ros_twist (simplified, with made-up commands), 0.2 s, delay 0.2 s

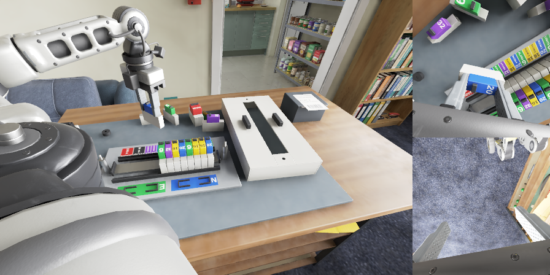R 298 -358 301, 0 0 -100, 0 100 0, 110. L 275 512 137, 1 1 -100, 20 -98 -1, 42. Base. Head 49 40. Camera 96 64 411, 51 57 -64, 75 -66 0

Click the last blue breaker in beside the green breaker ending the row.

right_twist: {linear: {x: 0.000, y: 0.000, z: 0.000}, angular: {x: 0.00, y: 0.00, z: 0.00}}
right_gripper: {position: 0.110}
left_twist: {linear: {x: -0.058, y: -0.094, z: 0.034}, angular: {x: 0.02, y: -0.01, z: -0.73}}
left_gripper: {position: 0.029}
cmd_vel: {linear: {x: 0.000, y: 0.000}, angular: {z: 0.00}}
head: {pan: 0.00, tilt: 0.00}
